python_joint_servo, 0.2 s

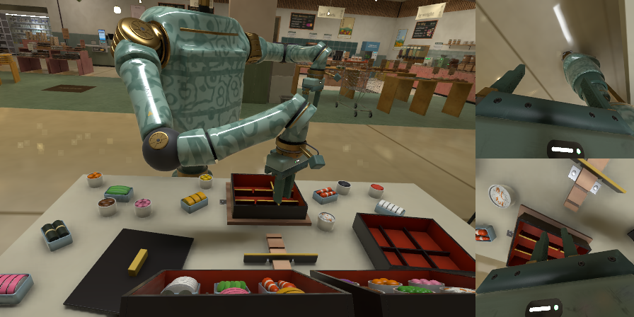R joints 53 22 -50 96 105 -141 -64, 474 -127 98, 0 1 -100, -15 -99 -1, 26. L joints 117 98 -110 135 127 -114 76, 291 399 209, -1 0 -100, 0 -100 0, 110. Torso joints 357. Base. Camera 707 -640 447, -54 73 -42, 78 62 7
right.servo_j([0.924, 0.381, -0.877, 1.678, 1.839, -2.460, -1.115])
right.gripper.move(0.026)
left.servo_j([2.047, 1.702, -1.914, 2.364, 2.219, -1.992, 1.329])
left.gripper.move(0.110)
torso.move(0.357)
base.move(0.000, 0.000, 0.000)

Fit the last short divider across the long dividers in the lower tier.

right.servo_j([0.919, 0.402, -0.832, 1.639, 1.815, -2.451, -1.356])
left.servo_j([2.046, 1.702, -1.916, 2.364, 2.216, -1.990, 1.328])
